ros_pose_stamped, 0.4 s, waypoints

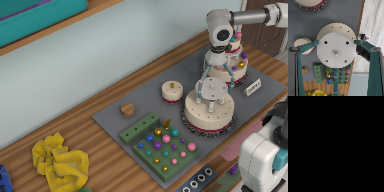R 416 -193 198, 0 1 -100, -88 48 0, 134, tips 0 -72 200, 65 37 200, -64 37 200. Camera -177 645 1158, 56 -44 -71, -65 -76 -4
pose: {position: {x: 0.4161, y: -0.1927, z: 0.1984}, orientation: {x: -0.511, y: 0.860, z: 0.002, w: 0.002}}
gripper: {position: 0.1343}
thumb: {thumb_x: 0.0000, thumb_y: -0.0719, thumb_z: 0.1998}
index: {index_x: 0.0648, index_y: 0.0374, index_z: 0.1999}
middle: {middle_x: -0.0641, middle_y: 0.0368, middle_z: 0.1999}

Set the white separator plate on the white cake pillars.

pose: {position: {x: 0.4156, y: -0.1930, z: 0.1908}, orientation: {x: -0.509, y: 0.861, z: 0.002, w: 0.000}}
gripper: {position: 0.1194}
thumb: {thumb_x: 0.0000, thumb_y: -0.0639, thumb_z: 0.2008}
index: {index_x: 0.0543, index_y: 0.0310, index_z: 0.2010}
middle: {middle_x: -0.0534, middle_y: 0.0306, middle_z: 0.2010}
